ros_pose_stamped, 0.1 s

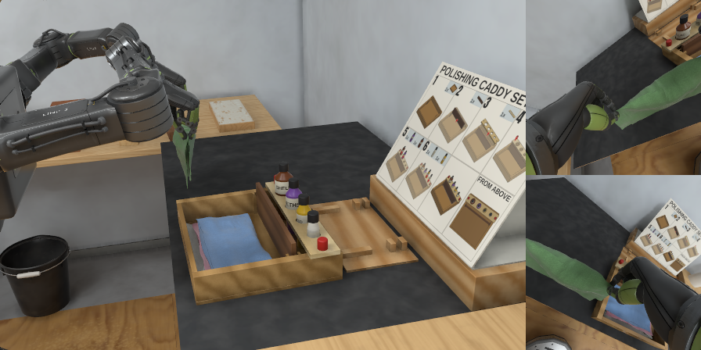R 438 82 201, 0 6 -100, 100 1 0, 0, tips 16 47 123, 16 61 125, 6 45 63, -10 43 56, -22 42 51. L 430 290 200, 1 -6 -100, -100 -4 0, 0, tips 16 -47 122, 16 -62 124, 7 -45 63, -10 -43 56, -22 -42 51. Base. Camera 371 -1125 591, 19 90 -39, 97 -22 -5
right_pose: {position: {x: 0.4384, y: 0.0818, z: 0.2015}, orientation: {x: -0.702, y: -0.712, z: -0.020, w: 0.019}}
right_gripper: {position: 0.0000}
right_thumb: {thumb_x: 0.0159, thumb_y: 0.0468, thumb_z: 0.1232}
right_index: {index_x: 0.0159, index_y: 0.0609, index_z: 0.1254}
right_middle: {middle_x: 0.0062, middle_y: 0.0445, middle_z: 0.0629}
right_ring: {ring_x: -0.0101, ring_y: 0.0427, ring_z: 0.0559}
right_little: {little_x: -0.0219, little_y: 0.0416, little_z: 0.0509}
left_pose: {position: {x: 0.4305, y: 0.2905, z: 0.1998}, orientation: {x: 0.719, y: -0.694, z: 0.024, w: 0.021}}
left_gripper: {position: 0.0000}
left_thumb: {thumb_x: 0.0157, thumb_y: -0.0474, thumb_z: 0.1222}
left_index: {index_x: 0.0157, index_y: -0.0616, index_z: 0.1244}
left_middle: {middle_x: 0.0069, middle_y: -0.0447, middle_z: 0.0631}
left_ring: {ring_x: -0.0097, ring_y: -0.0426, ring_z: 0.0560}
left_little: {little_x: -0.0218, little_y: -0.0418, little_z: 0.0507}
base: {forward: 0.0000, left: 0.0000, turn_left: 0.000}

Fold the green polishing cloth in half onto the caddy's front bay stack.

right_pose: {position: {x: 0.4373, y: 0.0971, z: 0.1933}, orientation: {x: -0.702, y: -0.712, z: -0.021, w: 0.020}}
right_thumb: {thumb_x: 0.0177, thumb_y: 0.0626, thumb_z: 0.1162}
right_index: {index_x: 0.0193, index_y: 0.0413, index_z: 0.1175}
right_middle: {middle_x: 0.0061, middle_y: 0.0446, middle_z: 0.0629}
right_ring: {ring_x: -0.0105, ring_y: 0.0422, ring_z: 0.0563}
right_little: {little_x: -0.0214, little_y: 0.0415, little_z: 0.0514}
left_pose: {position: {x: 0.4293, y: 0.3057, z: 0.1914}, orientation: {x: 0.719, y: -0.694, z: 0.023, w: 0.019}}
left_thumb: {thumb_x: 0.0156, thumb_y: -0.0525, thumb_z: 0.1203}
left_index: {index_x: 0.0167, index_y: -0.0552, index_z: 0.1224}
left_middle: {middle_x: 0.0069, middle_y: -0.0448, middle_z: 0.0631}
left_ring: {ring_x: -0.0098, ring_y: -0.0428, ring_z: 0.0560}
left_little: {little_x: -0.0215, little_y: -0.0419, little_z: 0.0506}
base: {forward: 0.0001, left: 0.0001, turn_left: 0.000}
